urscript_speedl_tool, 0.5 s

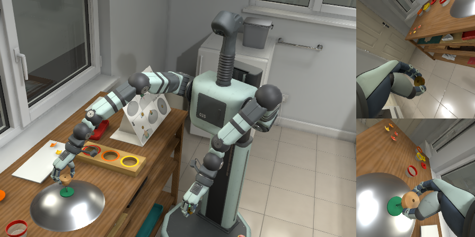R -379 992 1143, 0 100 1, -74 0 -67, 39, tips 12 11 104, 20 63 105, 5 63 105, -8 36 47. L 109 974 986, 1 100 0, 65 -1 76, 20, tips 12 -22 104, 21 -55 106, 5 -55 105, -9 -36 47. Base. Camera 1131, 4 51 86, 100 -7 0

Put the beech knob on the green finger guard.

speedl(in_tool([0.001, -0.001, 0.021, 0.00, 0.00, 0.00]), a=5) # right
rq_move(176) # right
set_thumb([0.000, 0.000, 0.000]) # right
set_index([0.000, 0.000, 0.000]) # right
set_middle([0.000, 0.000, 0.000]) # right
set_ring([0.000, 0.000, 0.000]) # right
speedl(in_tool([0.000, 0.000, 0.000, 0.00, 0.00, 0.00]), a=5) # left
rq_move(238) # left
set_thumb([0.000, 0.000, 0.000]) # left
set_index([0.000, 0.000, 0.000]) # left
set_middle([0.000, 0.000, 0.000]) # left
set_ring([0.000, 0.000, 0.000]) # left
set_base([0.000, 0.000, 0.000])
